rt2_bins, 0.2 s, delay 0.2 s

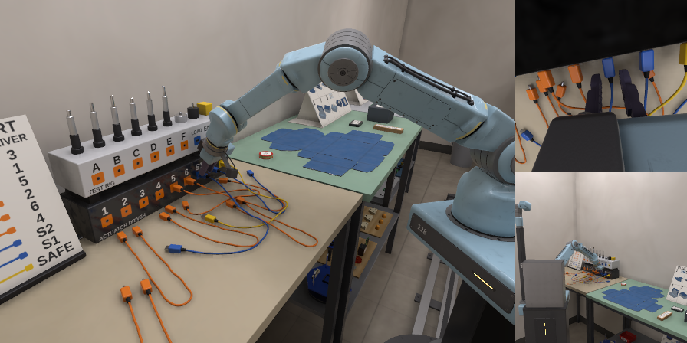R 689 -367 929, 34 -35 -87, -72 -69 0, 24. Base. Camera 733 525 1325, -20 -89 -41, -98 22 1

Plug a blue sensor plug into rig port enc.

0 135 165 127 128 128 141 171 128 128 128
